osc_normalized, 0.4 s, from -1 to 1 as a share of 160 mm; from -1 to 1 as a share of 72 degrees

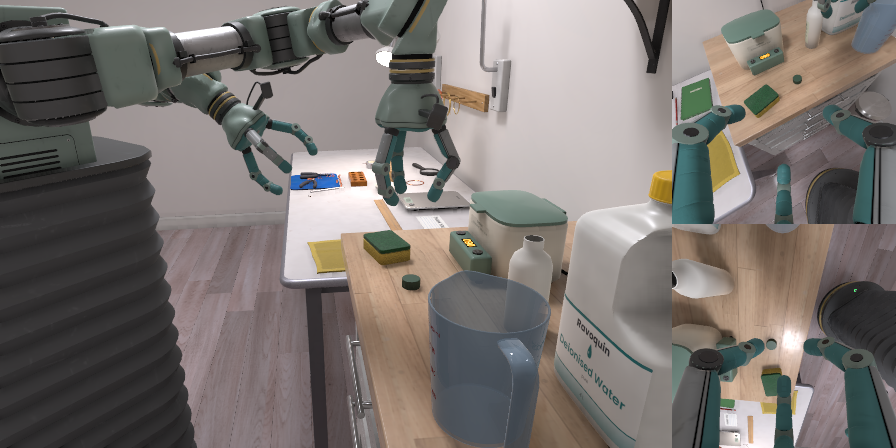R 383 -485 198, 0 0 -100, -39 92 0, 51, tips 0 -34 147, 29 17 146, -29 17 146. L 416 -207 186, 29 -71 -65, -77 -57 29, 97, tips 0 57 146, 49 -28 147, -49 -28 147. Camera -176 -842 394, 70 62 -35, 66 -75 -3

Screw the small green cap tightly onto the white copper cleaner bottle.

[0.217, 0.103, -0.199, 0.002, 0.002, 0.050, 0.27, 0.000, 0.000, 0.000, 0.000, 0.000, 0.000, 0.000, 0.000, 0.000, -0.056, 0.046, -0.292, -0.145, -0.148, -0.175, -0.37, 0.000, 0.000, 0.000, 0.000, 0.000, 0.000, 0.000, 0.000, 0.000]
